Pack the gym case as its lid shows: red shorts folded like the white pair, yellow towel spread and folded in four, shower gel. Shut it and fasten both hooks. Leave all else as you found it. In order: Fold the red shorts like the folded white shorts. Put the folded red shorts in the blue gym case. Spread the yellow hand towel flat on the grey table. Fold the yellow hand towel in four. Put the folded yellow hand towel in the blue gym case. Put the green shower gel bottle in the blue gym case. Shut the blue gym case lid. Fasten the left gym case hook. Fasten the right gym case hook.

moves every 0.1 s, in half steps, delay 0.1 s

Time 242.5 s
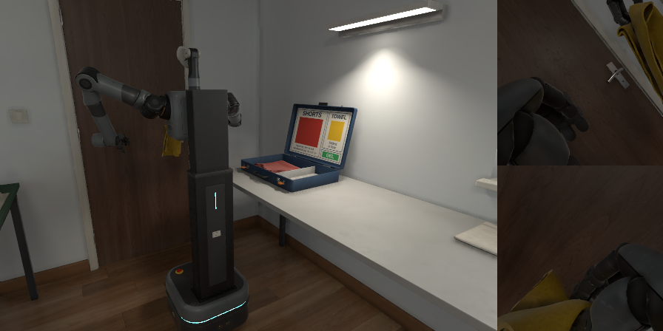C515 R367563741483597518434475571008t522535623i525561625m506558625r487551620e474552744 L310589681507576564492565424041t516482624i526425625m506425625r485424621e319492590

B509500500
B503500499
L504498496 B501500495
B501500489
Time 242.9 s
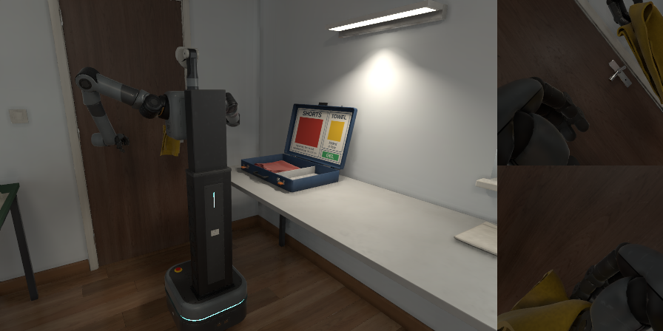C515 R365563744483597518434475571008t522535623i525561625m506558625r487551620e472552748 L308589684507576564492565424041t516482624i526425625m506425625r485424621e317492594

B501500482
B502500475
R502500504 L500500504 B503500468
B503500462
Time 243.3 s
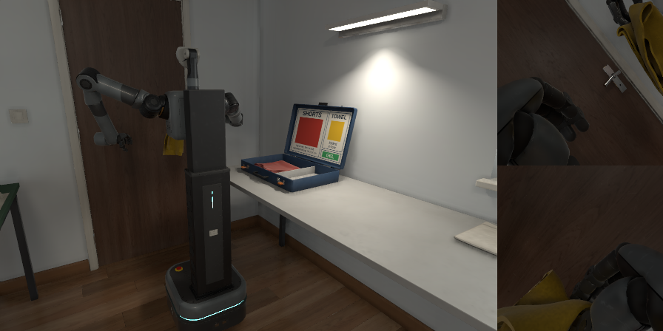C515 R373563749485597519439475576008t522535623i525561625m506558625r487551620e480552745 L312589694511576564487565425041t516482624i526425625m506425625r485424621e313492603

B503500457
L502498500 B504500452
R502500500 B505500446
B505500441
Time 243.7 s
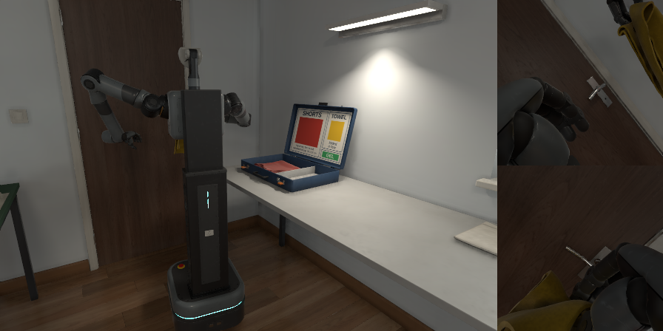C515 R387563756487597521449475582008t521535623i525561625m506558625r487551620e490552741 L320589709519576562478565427041t516482624i526425625m506425625r485424621e310492617

L502502502 B505500436
B506500432
R502498498 B506500428
R502498500502502500500 B506500425
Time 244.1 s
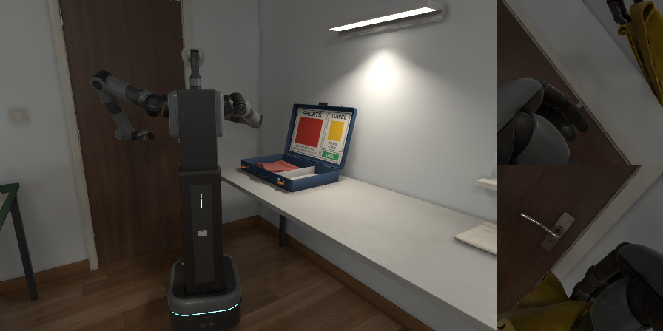C515 R415563766492597523469475592008t520535623i525561625m506558625r487552620e514552726 L339589735532576556462565434041t516482624i526425625m506425625r485424621e308492650

R502500500 B507500421
L502498500 B507500418
B507500416
B507500415
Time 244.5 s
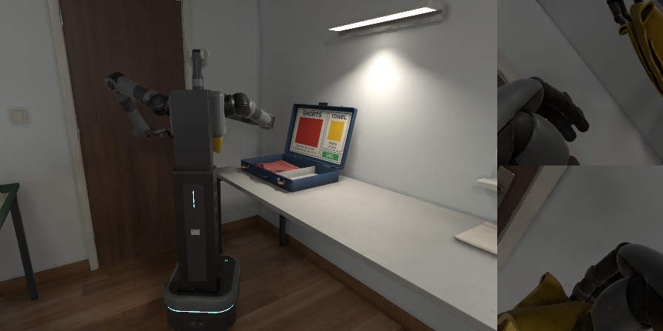C515 R446563770498597525492475596008t518535623i525560625m506559625r487553621e532552707 L365589758545576547447565445041t516482624i526425625m506425625r485424621e315492682

B508500414
B508500414
B507500415
Rt504531486 B507499415
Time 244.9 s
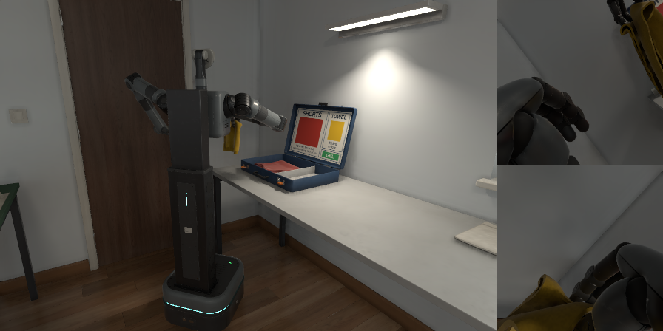C515 R475563766504597525514475596008t517535623i525560625m506559625r487553621e543552689 L393589773554576535436565458041t516482624i526425625m506425625r485424621e325492706

B507499417
B507500420
Rm500487494 B507500423
B507500425
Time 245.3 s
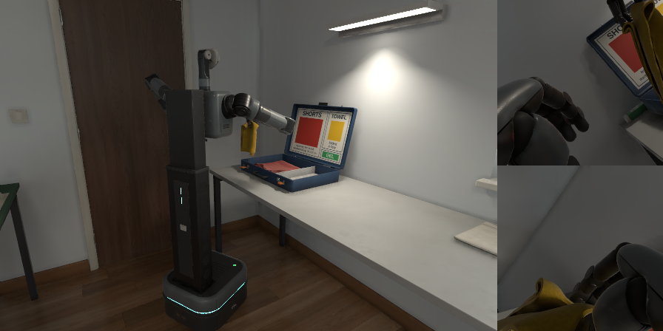C515 R508563752511597523540475588009t515535623i525560625m506559626r487554621e553552656 L431589781562576519427565477041t516482624i526425625m506425625r485424621e350492738

B506500429
B506500433
R498498498 B506500438
L498500500 B505500443
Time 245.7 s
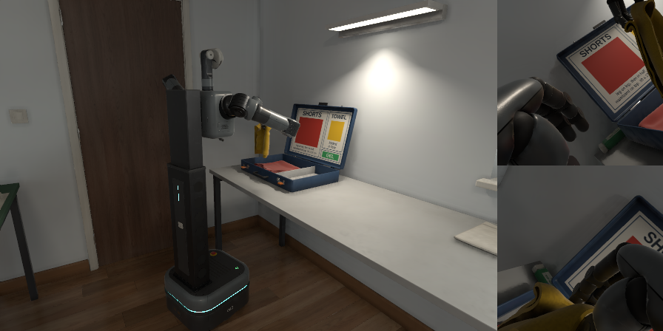C515 R530563737515597520557475578009t514534623i525559625m506559626r487554621e554552633 L460589781564576506424565492041t516482624i526425625m506425625r485424621e372492755

B504500448
B504500455
R498498500 B504500461
L498500500 B503500467
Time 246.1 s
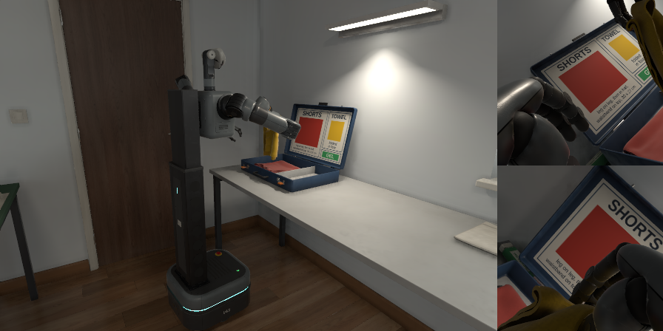C515 R541563725518597518566475570009t513534623i525559625m506560626r487555622e553552621 L478589777565576498424565502041t516482624i526425625m506425625r485424621e386492763

B503500473
Rt508532486 B502500480
R498500502 L498498500 B501500487
L496498500 B501500493
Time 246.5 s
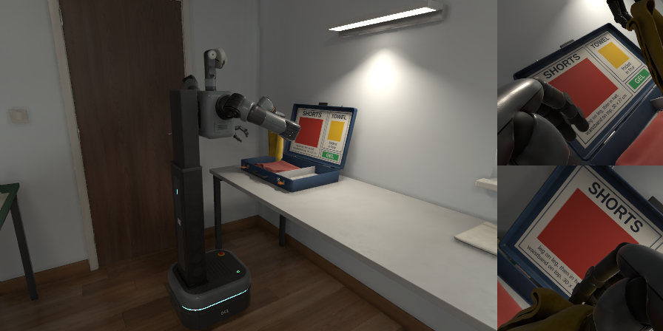C515 R547563717519597517572475565008t512534623i525558625m506560626r487555622e551552611 L488589775564576493424565508041t516482624i526425625m506425625r485424621e397492767

Ri498480492
hold
hold
L500500500
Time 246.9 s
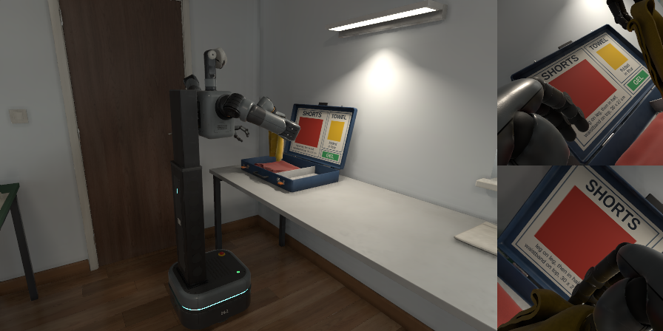C515 R548563717519597517572475565008t512534623i524558625m506560626r487555622e550552610 L489589774564576493424565509041t516482624i526425625m506425625r485424621e399492768

Rt508533486m500486494
hold
hold
hold
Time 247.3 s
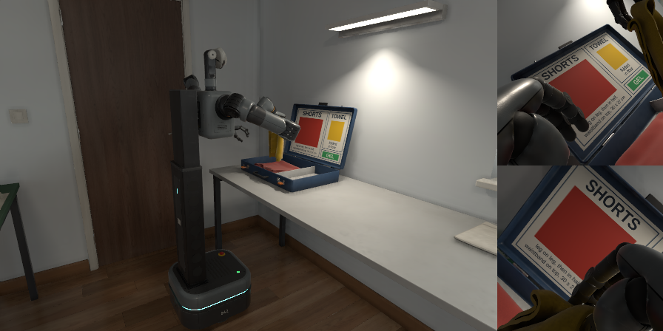C515 R548563717519597517572475565008t512534623i524557625m506559626r487555622e550552610 L489589774564576493424565509041t516482624i526425625m506425625r485424621e399492768

hold
hold
hold
hold
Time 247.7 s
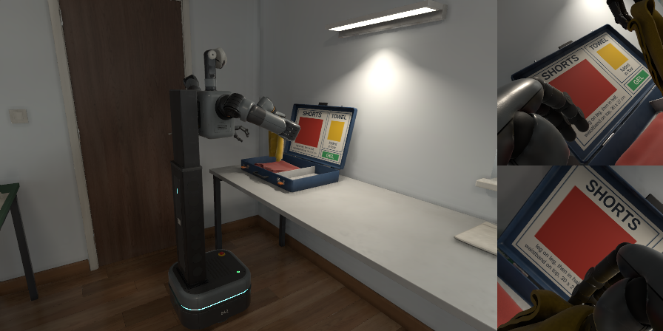C515 R548563717519597517572475565008t512533623i524557625m506559626r487555622e550552611 L489589774564576493424565509041t516482624i526425625m506425625r485424621e399492768

R525500486500502500500
R551500470500504500500
R561502463500506500500
R561500463502506500500
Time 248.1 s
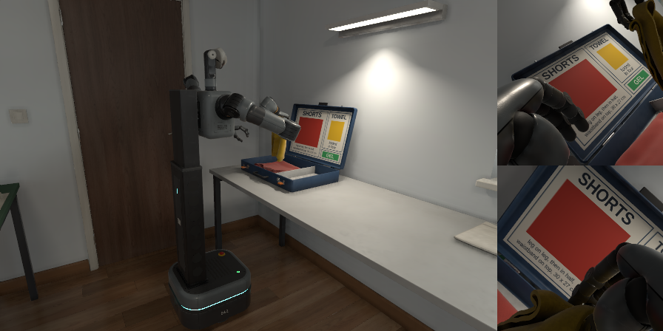C515 R555563713519597516573475563008t512533623i524557625m506559626r487555622e550552606 L488589775564576493424565509041t516482624i526425625m506425625r485424621e398492768

R559500465500506500500
R559500467500506500500e496482457
R559502467500506500500
R561500465500506500500
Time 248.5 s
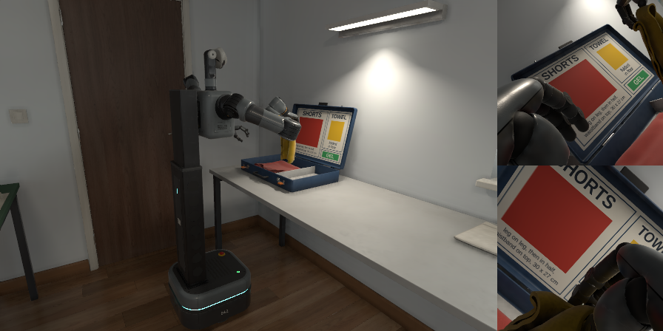C515 R570563704519597516576475560008t512533623i524557625m506559626r487555622e549548594 L489589774564576493424565509041t516482624i526425625m506425625r485424621e398492768

R559502465500506500500
R559502467500506498500
R554504476500506498500
R551504488500506500500
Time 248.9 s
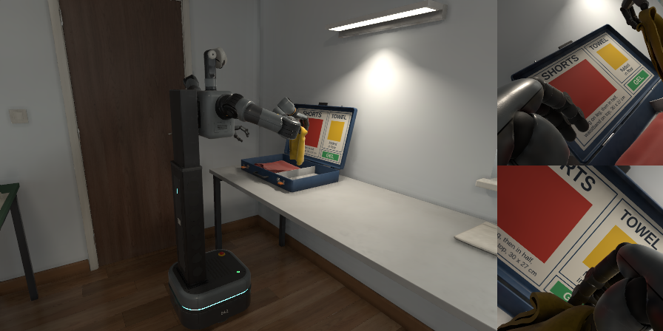C515 R582564698520597515578475557008t511533623i524557625m506559626r487555622e547546587 L489589774564576493424565509041t516482624i526425625m506425625r485424621e398492768

R551508494500504500500
R550508496500504500500
R549506494
R549506494500504498500
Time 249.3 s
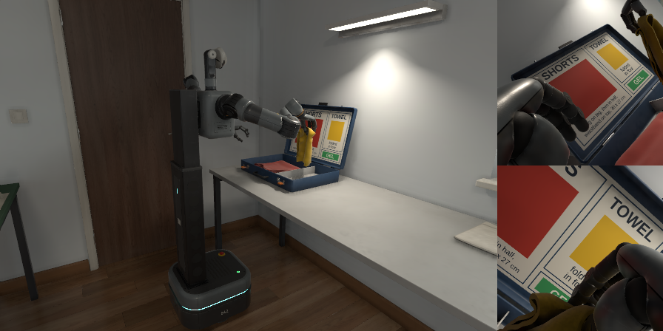C515 R594566696520597514580476555008t511533623i524557625m506559626r487555622e547546588 L489589774564576493424565509041t516482624i526425625m506425625r485424621e398492768

R549508494500504498500
R545508494e504494504
R528504496502502500500e504492500
Re502498502
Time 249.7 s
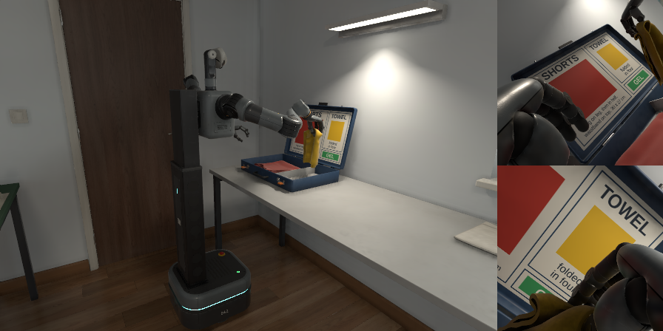C515 R602567695520597513581476553008t511533623i524557625m506559626r487555622e548545589 L489589774564576493424565509041t516482624i526425625m506425625r485424621e398492768

hold
hold
hold
hold
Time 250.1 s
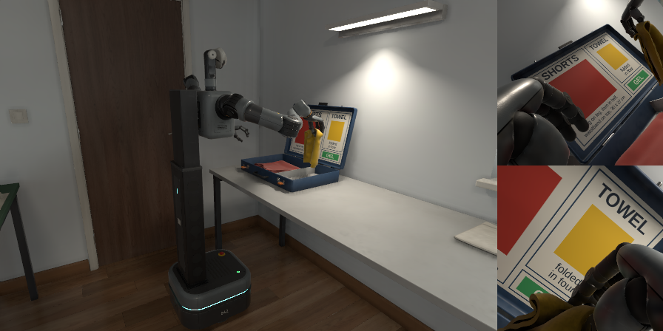C515 R603567695520597514581475553008t511533623i524557625m506559626r487555622e548545589 L489589774564576493424565509041t516482624i526425625m506425625r485424621e399492768

hold
hold
hold
hold
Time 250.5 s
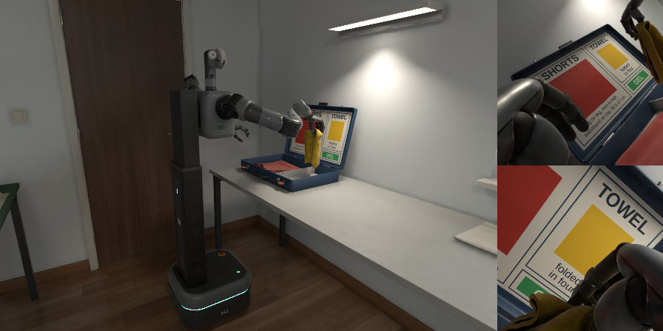C515 R603567695520597514581475553008t511533623i524557625m506559626r487555622e548545589 L489589774564576493424565509041t516482624i526425625m506425625r485424621e399492768

hold
hold
hold
hold
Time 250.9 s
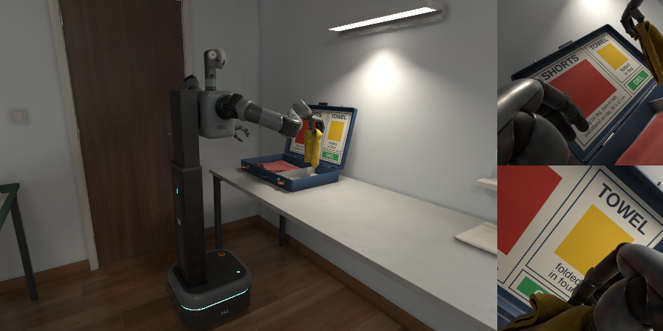C515 R603567695520597514581475553008t511533623i524557625m506559626r487555622e548545589 L489589774564576493424565509041t516482624i526425625m506425625r485424621e399492768

hold
hold
hold
hold
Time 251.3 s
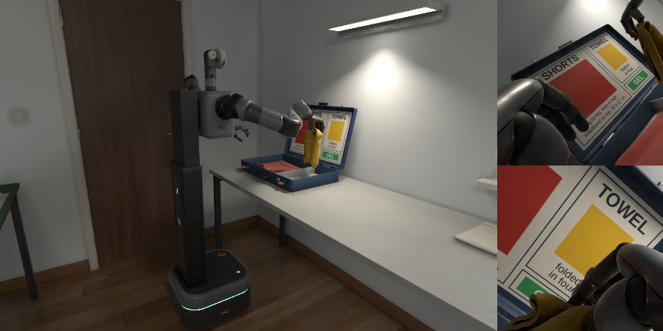C515 R603567695520597514581475553008t511533623i524557625m506559626r487555622e548545589 L489589774564576493424565509041t516482624i526425625m506425625r485424621e399492768

hold
hold
hold
hold
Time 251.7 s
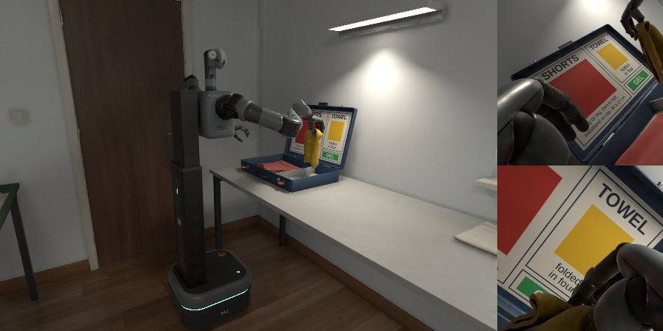C515 R603567695520597514581475553008t511533623i524557625m506559626r487555622e548545589 L489589774564576493424565509041t516482624i526425625m506425625r485424621e399492768

hold
hold
hold
hold
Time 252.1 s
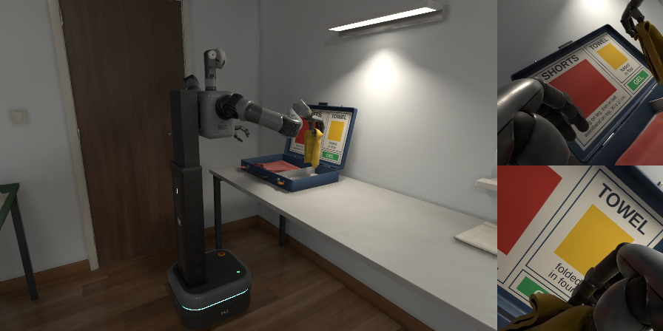C515 R603567695520597514581475553008t511533623i524557625m506559626r487555622e548545589 L489589774564576493424565509041t516482624i526425625m506425625r485424621e399492768

hold
hold
R522512504
R541528509498500498500
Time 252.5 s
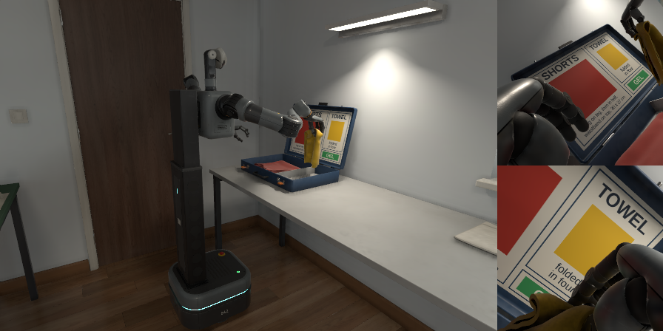C515 R603567695521597514581475553008t511533623i524557625m506559626r487555622e548545589 L489589774564576493424565509041t516482624i526425625m506425625r485424621e399492768

R549534512
R547534512
R534538507
R520540504
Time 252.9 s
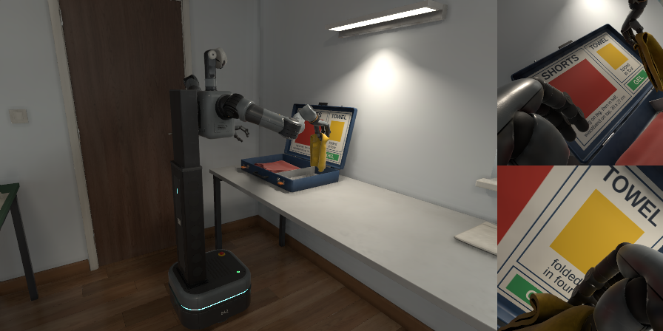C515 R613575698521597513581476553008t511533623i524557625m506559626r487555622e549547594 L489589774564576493424565509041t516482624i526425625m506425625r485424621e399492768

R514542501502502500500
R510542501
R500538496
R489532493502500496500
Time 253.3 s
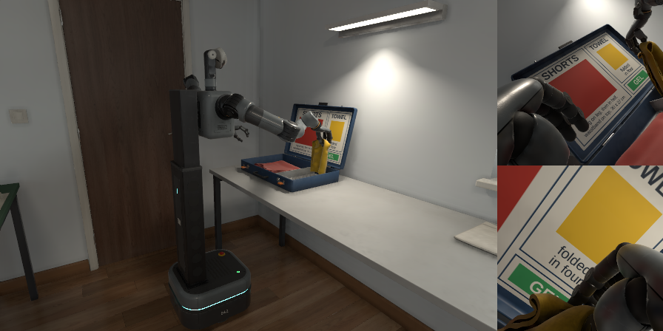C515 R616585698521597513581475553008t511533623i524557625m506559626r487555622e548552596 L489589774564576493424565509041t516482624i526425625m506425625r485424621e399492768

R483530491
R483528489e489510483
R479528486502500498500e488508479
R475528484502500496500
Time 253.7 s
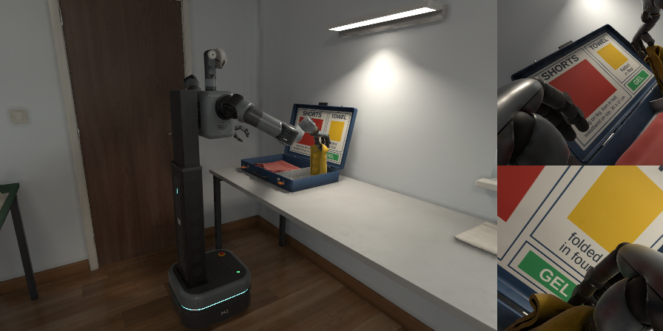C515 R612592696523596515581473553008t511533623i524557625m506559626r487555622e545555592 L489589774564576493424565509041t516482624i526425625m506425625r485424621e398492768

R473528484
R473528484502502496500
R475528482
R473528484502500498500
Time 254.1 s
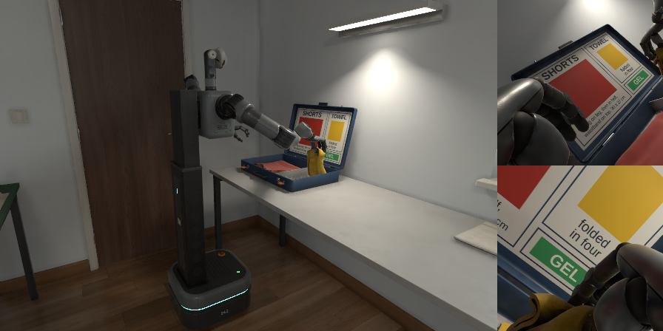C515 R607598692525596516580470552008t511533623i524557625m506559626r487555622e541559587 L489589774564576493424565509041t516482624i526425625m506425625r485424621e398492768

R473528484502500496500
R473528484
R473528484502500498500
R473528484502500496500i498481491
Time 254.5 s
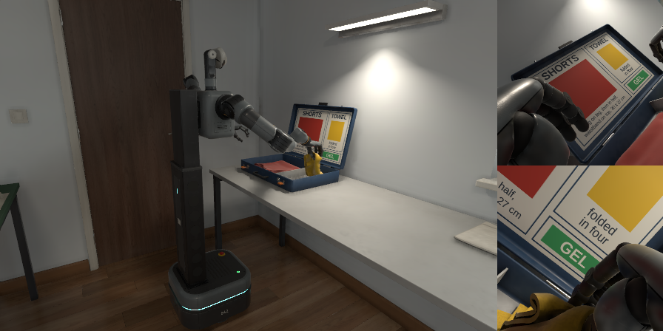C515 R601604689527595517580468552008t511533623i524557625m506559626r487555622e536562582 L489589774564576493424565509041t516482624i526425625m506425625r485424621e398492768

R473528484502500496500
R475526484
R487516489
R496506498
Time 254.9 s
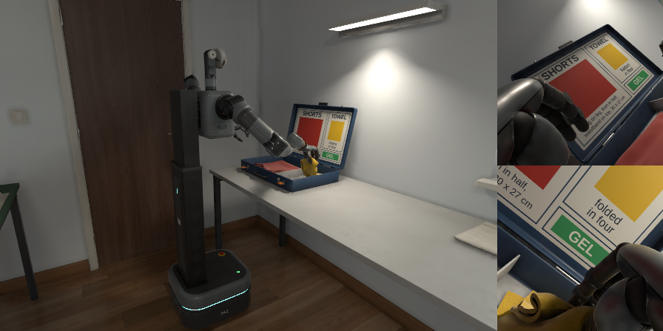C515 R596609686529594518579466551008t511533623i524556625m506560626r487555622e532565579 L489589774564576493424565509041t516482624i526425625m506425625r485424621e398492768

hold
R500500500
hold
hold
R500498498
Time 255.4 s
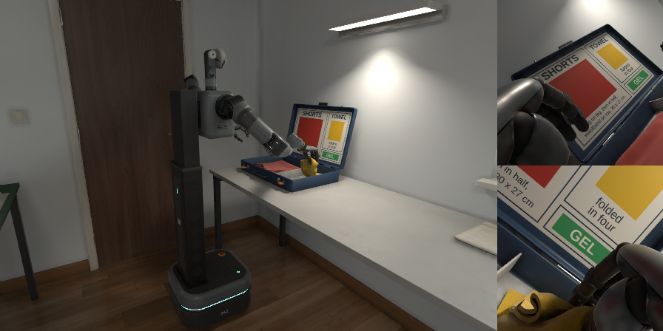C515 R596609686528594518579466551008t511533623i524556625m506560626r487555622e531565579 L489589774564576493424565509041t516482624i526425625m506425625r485424621e398492768

R500498498500500498500
hold
hold
hold
R498502498
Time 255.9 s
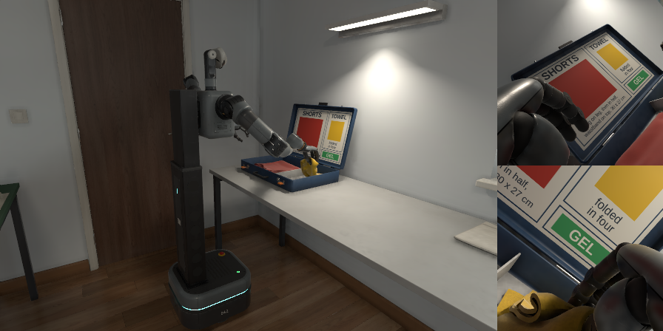C515 R596609685529594518579466551008t511533623i524556625m506560626r487555622e531565579 L489589774564576493424565509041t516482624i526425625m506425625r485424621e398492768

R496504498502500500500
R492506495e499498494
R492506495
R492506495
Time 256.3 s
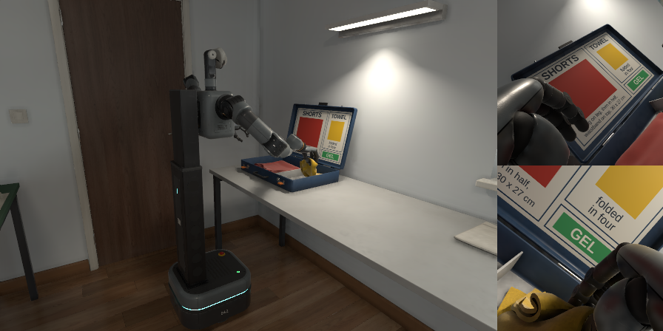C515 R595610685529594519579466551008t511533623i524556625m506560627r487555622e531565578 L489589774564576493424565509041t516482624i526425625m506425625r485424621e398492768

R492508495
R492508495502500500500
R492508495
R492508495
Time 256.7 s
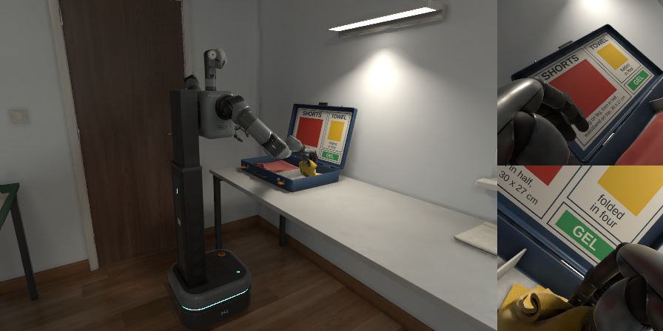C515 R593612684529594519579465551008t511533623i524556625m506560627r487555622e530565577 L489589774564576493424565509041t516482624i526425625m506425625r485424621e399492768

R492506495500500498500
R492506495
R492508495
R492508495
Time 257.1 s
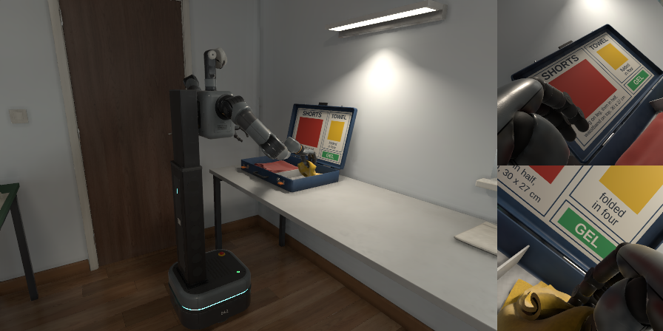C515 R592614683529594519578465551008t511533623i524556625m506560627r487555622e528566576 L489589774564576493424565509041t516482624i526425625m506425625r485424621e399492768

R492508495
R492506495
R492506495502500498500
R492508495
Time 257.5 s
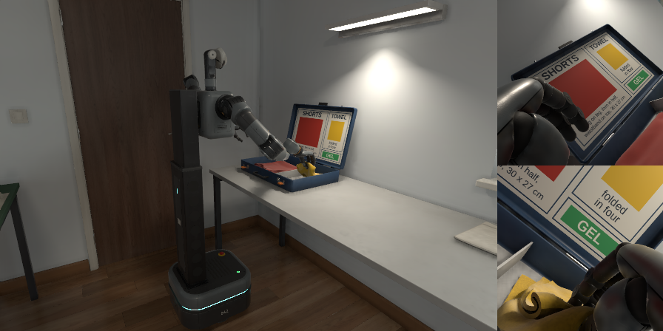C515 R590615682529594520578465551008t511533623i524556625m506560627r487555622e527567575 L489589774564576493424565509041t516482624i526425625m506425625r485424621e399492768

R492508495
R492508495m500485493
R492508495
R492506495
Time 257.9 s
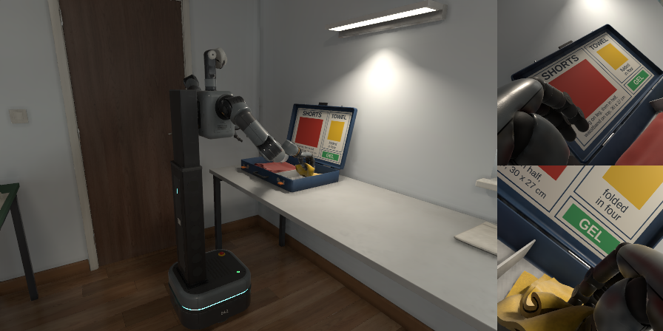C515 R588617681530593520578464551008t511533623i524556625m506560627r487555622e524568574 L489589774564576493424565509041t516482624i526425625m506425625r485424621e399492768

R492506497
R492508495
R492508495
R492506495
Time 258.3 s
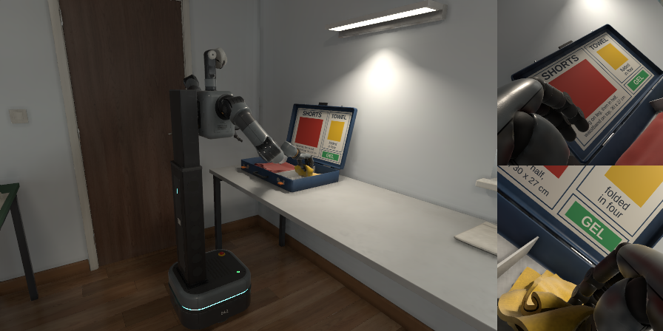C515 R587619680530593520578464551008t511533623i524556625m506560627r487555622e523569573 L489589774564576493424565509041t516482624i526425625m506425625r485424621e399492768

R492506495500500498500
R492508495
R490508495
R490508495502502500500
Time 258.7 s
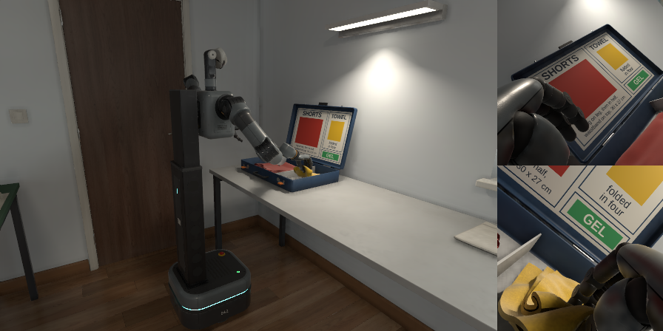C515 R585621679531593520578463551008t511533623i524556625m506560627r487555622e521570572 L489589774564576493424565509041t516482624i526425625m506425625r485424621e399492768

R492506497
R492506495
R492506495500500498500
R492506495
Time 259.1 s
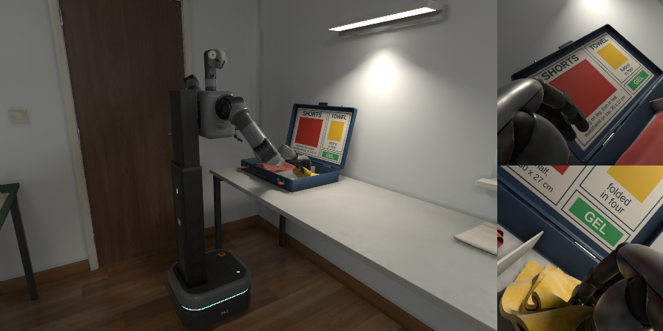C515 R583622678531593521578463550008t511534623i524556625m506560627r487555622e519571572 L489589774564576493424565509041t516482624i526425625m506425625r485424621e399492768

R492506495
R493506493e499494494
R493506493e499494494
R492506495e494500496
